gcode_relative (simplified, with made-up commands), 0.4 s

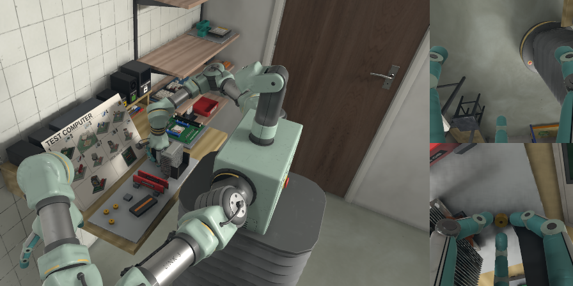R 462 -225 35, -3 0 -100, 55 -83 -2, 27, tips 0 -22 147, 18 11 146, -19 11 146. L 329 428 307, 0 0 -100, 30 -95 0, 142, tips 0 82 147, 71 -41 147, -71 -41 147. Base. Camera -89 765 1011, 24 -76 -60, -92 -38 12

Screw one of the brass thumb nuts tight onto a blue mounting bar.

T1 G91 G1 X0.0 Y-0.4 Z-3.8 A0.0 B0.0 C0.0 S27.2
